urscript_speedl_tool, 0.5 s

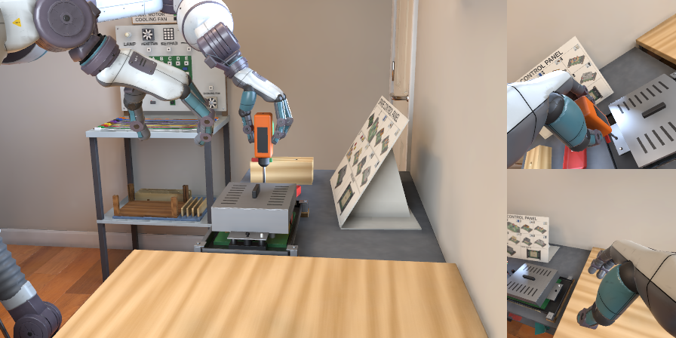R -142 176 949, 7 86 50, 99 0 -16, 79, tips 21 8 153, 34 107 154, 9 108 155. L 21 275 1390, -1 100 -2, -99 -1 16, 36, tips 22 -28 153, 33 -84 155, 9 -84 154. Base. Camera 448, -1 25 97, 100 2 0

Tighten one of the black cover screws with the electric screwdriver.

speedl(in_tool([0.000, 0.000, 0.000, 0.00, 0.00, 0.00]), a=5) # right
rq_move(87) # right
set_thumb([0.000, 0.000, 0.000]) # right
set_index([0.000, 0.000, 0.000]) # right
set_middle([0.000, 0.000, 0.000]) # right
speedl(in_tool([0.001, 0.000, 0.001, 0.00, 0.00, 0.00]), a=5) # left
rq_move(211) # left
set_thumb([0.000, 0.000, 0.000]) # left
set_index([0.000, 0.000, 0.000]) # left
set_middle([0.000, 0.000, 0.000]) # left
set_base([0.000, 0.000, 0.000])
